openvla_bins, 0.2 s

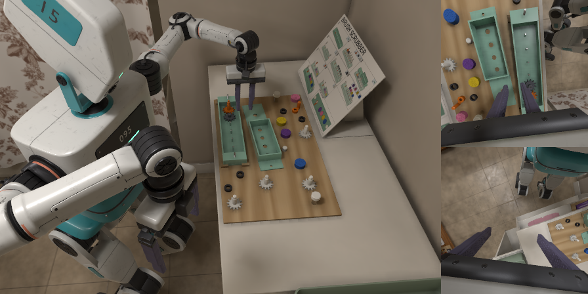R -88 182 710, 2 68 73, 42 -67 61, 128. L 87 -150 1278, 2 68 73, -100 7 -5, 34. Base. Camera 926, -2 -68 -73

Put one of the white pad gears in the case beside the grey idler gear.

128 128 128 128 128 128 255 170 137 119 129 126 126 67 128 128 128
